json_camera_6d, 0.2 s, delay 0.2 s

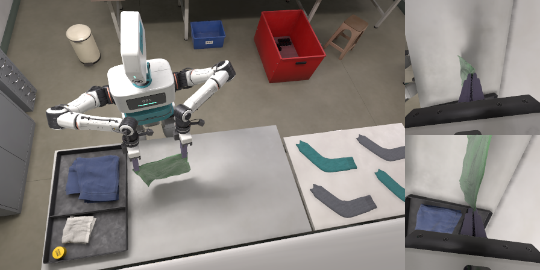R -316 156 1149, -7 74 67, 36 64 -68, 3. L -93 97 1194, -3 74 68, 35 64 -68, 3. Base. Camera 1429, 7 -45 -89
{"right": {"position": [-0.316, 0.156, 1.149], "rotation": [0.932, -0.193, 0.307, 0.356, 0.643, -0.678], "gripper": 0.003}, "left": {"position": [-0.093, 0.097, 1.194], "rotation": [0.938, -0.211, 0.275, 0.345, 0.644, -0.682], "gripper": 0.003}, "base": [0.000, 0.000, 0.000]}

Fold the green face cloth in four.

{"right": {"position": [-0.316, 0.156, 1.149], "rotation": [0.933, -0.191, 0.306, 0.354, 0.643, -0.679], "gripper": 0.000}, "left": {"position": [-0.093, 0.097, 1.194], "rotation": [0.938, -0.210, 0.275, 0.345, 0.642, -0.684], "gripper": 0.000}, "base": [0.000, 0.000, 0.000]}
